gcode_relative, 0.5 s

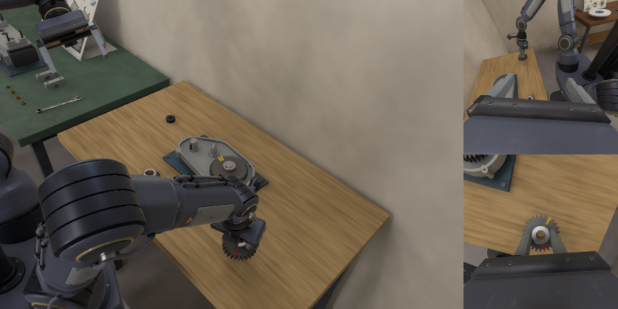R 403 -315 94, 27 10 -96, 35 -94 0, 38. L 320 170 372, -15 -87 -47, -95 26 -18, 110. Base. Camera 14 -620 814, 54 50 -68, 71 -70 6

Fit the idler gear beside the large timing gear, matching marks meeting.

T1 G91 G1 X52.7 Y82.9 Z27.9 A-0.1 B0.1 C-24.3 S27.6
T2 G91 G1 X0.1 Y0.3 Z-0.1
